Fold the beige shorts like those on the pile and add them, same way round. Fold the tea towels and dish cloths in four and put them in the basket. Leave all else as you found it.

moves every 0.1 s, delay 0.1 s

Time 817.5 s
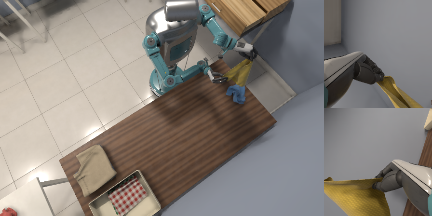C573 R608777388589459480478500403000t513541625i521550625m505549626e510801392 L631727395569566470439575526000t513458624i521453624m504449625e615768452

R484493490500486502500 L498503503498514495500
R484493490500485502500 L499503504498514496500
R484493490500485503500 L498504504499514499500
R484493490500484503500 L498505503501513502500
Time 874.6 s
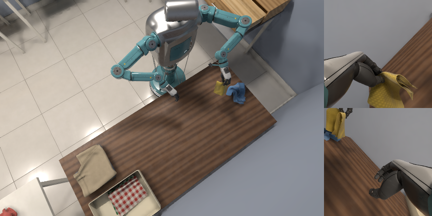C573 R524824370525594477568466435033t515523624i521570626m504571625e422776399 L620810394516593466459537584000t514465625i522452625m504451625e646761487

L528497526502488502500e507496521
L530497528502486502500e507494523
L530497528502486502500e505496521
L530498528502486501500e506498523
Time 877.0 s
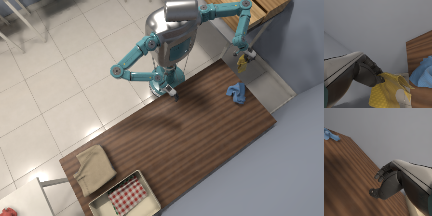C573 R522824369524594477568466435033t515523624i521570626m504571625e421776398 L668806439523597492409524533000t514465625i522452625m504451625e651760523

B505458491
L499499500500499500500 B507450489
B508443487
B508438486
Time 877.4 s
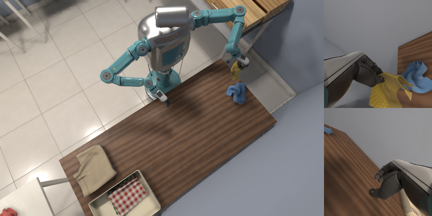C573 R503824356524594476566466433033t515523624i521570626m504571625e405776389 L651805422522597492410524535000t514465625i522452625m504451625e638760508

L499500499 B508436485
B508435485
B507437486
B507440487
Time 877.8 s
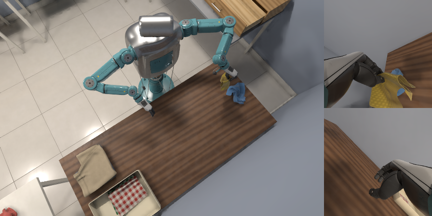C573 R475824338523594475563466430033t515523624i521570626m504571625e379776376 L626806397522597491411524539000t514465625i522452625m504451625e617760485

B507446488
B506453489
B505462491
B504472494
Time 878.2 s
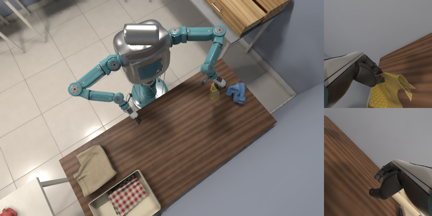C573 R451824324522594474560466427033t515523624i521570626m504571625e356776366 L605805378522597490413524542000t514465625i522452625m504451625e598760465

B502483496
B501492498
B502493498
B504485497
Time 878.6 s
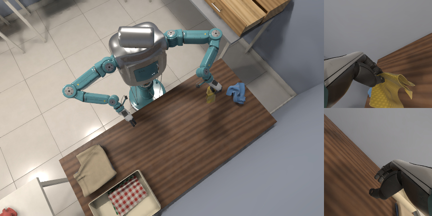C573 R444824321522594474559466427033t515523624i521570626m504571625e348776362 L598805373522597490413524543000t514465625i522452625m504451625e591760458

B507472494
B510461491
B512452488
B514445487
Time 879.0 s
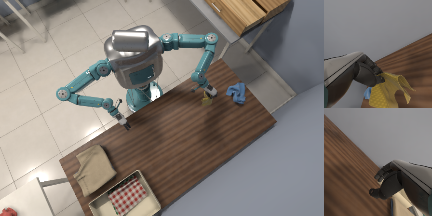C573 R432824312521594474558466426033t515523624i521570626m504571625e338776357 L587806361521597489414524545000t514465625i522452625m504451625e583760449

B516440486
B516438485
B516437484
B516438485
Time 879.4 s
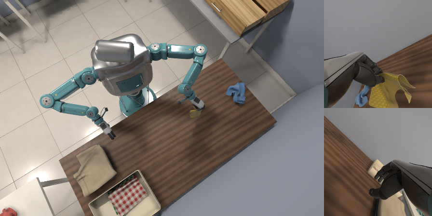C573 R405824296520594473554466423033t515523624i521570626m504571625e314776345 L562806338521597488416524549000t514465625i522452625m504451625e563760426

B515441486
L500500500 B513446487
B512453489
B510461491
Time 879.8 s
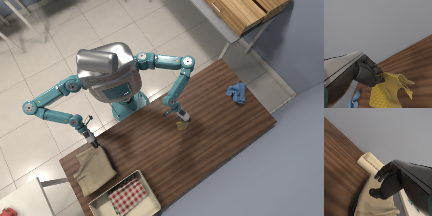C573 R379824281519594472551466421033t515523624i521570626m504571625e289776334 L537805316521597488418524552000t514465625i522452625m504451625e542760404

B508471493
B505482495
B502492497
B503493495
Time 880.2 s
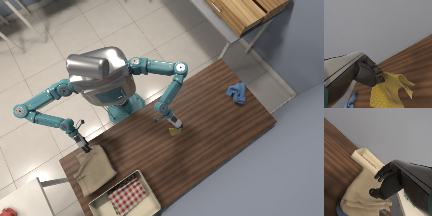C573 R367824275519594472549466420033t515523624i521570626m504571625e276776329 L526805307520597487419524554000t514465625i522452625m504451625e530760393

B509484487
B517470478
B522458469
B526451464
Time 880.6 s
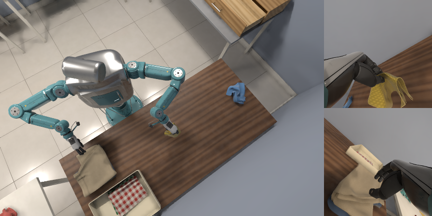C573 R355824269517594471546466418033t515523624i521570626m504571625e268776327 L515806294519597486422524558000t514465625i522452625m504451625e524760383

B527447461
B527447461
B526450462
B523456467
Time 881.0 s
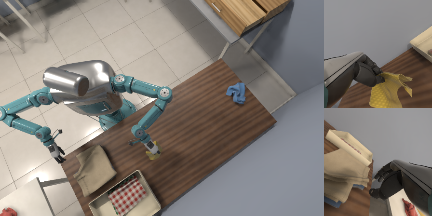C573 R325824258514594469537466413033t515523624i521570626m504571625e243776324 L488806266518597484428524566000t514465625i522452625m504451625e504760350

B518466474
B512477483
B506490491
B505494494
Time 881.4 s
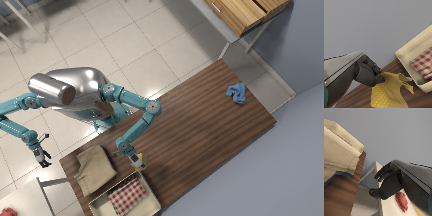C573 R300824251512594468529466411033t515523624i521570626m504571625e225776324 L463805245517597483434524571000t514465625i522452625m504451625e487760328

B511488490
B521477481
B530467472
B536459465
